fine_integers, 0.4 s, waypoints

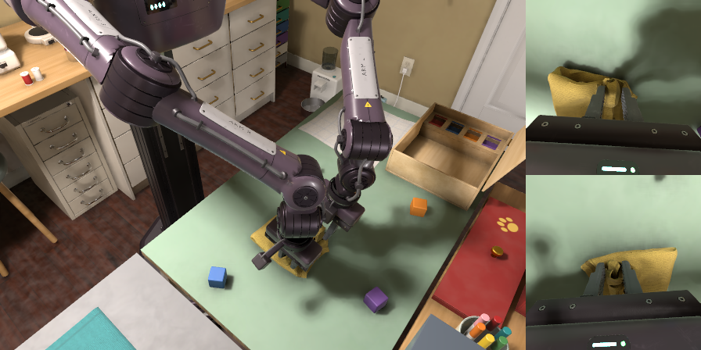R 521 -26 34, -19 11 -98, -98 -13 17, 26. L 515 84 35, -15 -15 -98, 98 13 -17, 26. Base. Camera 832 -352 759, -54 44 -72, 64 77 -1
52087,-2637,3361,23053,-20440,-3302,2582,51469,8428,3520,-20324,-23507,3412,2554,0,0,0

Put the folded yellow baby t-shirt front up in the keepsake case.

52957,-2468,4445,23065,-20425,-3276,2581,52421,8538,4614,-20335,-23501,3408,2555,-4,6,1
